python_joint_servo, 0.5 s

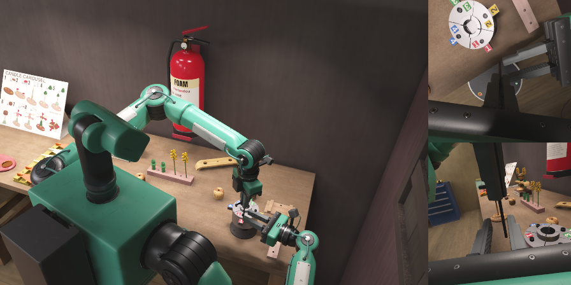R joints 1 43 1 115 -49 75 -70, 437 -229 188, -2 100 0, 100 2 1, 24. L joints 110 -10 -98 87 -70 81 64, 441 -206 235, 0 0 -100, -49 -87 0, 4. Torso joints 658. Base. Camera -334 -578 1085, 68 44 -58, 56 -83 3
right.servo_j([0.021, 0.755, 0.022, 2.007, -0.854, 1.308, -1.220])
right.gripper.move(0.024)
left.servo_j([1.917, -0.170, -1.706, 1.510, -1.219, 1.407, 1.116])
left.gripper.move(0.004)
torso.move(0.658)
base.move(0.000, 0.000, 0.000)

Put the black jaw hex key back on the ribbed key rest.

left.servo_j([1.916, -0.203, -1.701, 1.481, -1.215, 1.411, 1.122])
left.gripper.move(0.000)
